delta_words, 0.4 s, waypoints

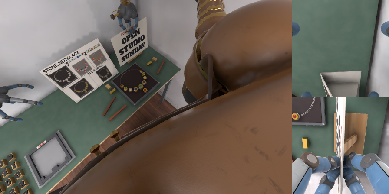R -117 543 764, 0 100 0, -1 0 100, 1, tips 0 -11 176, 11 0 177, 1 9 177, -11 -1 175. L -758 643 237, 15 98 14, -99 13 10, 190, tips 0 105 179, 105 0 179, 0 -105 179, -105 0 179. Base. Camera 810, 0 92 40, 100 0 0

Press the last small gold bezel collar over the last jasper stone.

R right 1 down 9 tipaway 0 close 1t506518488i462496468m499460465r521517484 L right 0 close 1t500500500i500500501m500500501r500500501 B500500500
